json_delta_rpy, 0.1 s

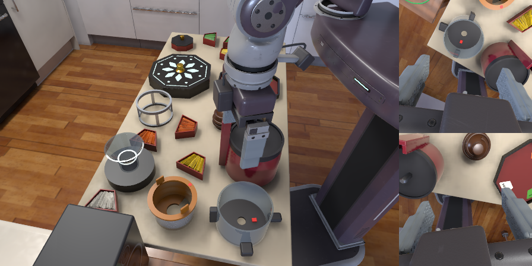R 314 -154 310, 0 0 -100, 0 -100 0, 94. L 439 158 327, 0 0 -100, 0 -100 0, 94. Base. Camera 571 462 678, -14 -67 -72, -98 21 0

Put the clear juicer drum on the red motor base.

{"right": {"position": {"x": -0.1, "y": 0.1, "z": -7.1}}, "left": {"position": {"x": 0.0, "y": 0.2, "z": -7.8}}}
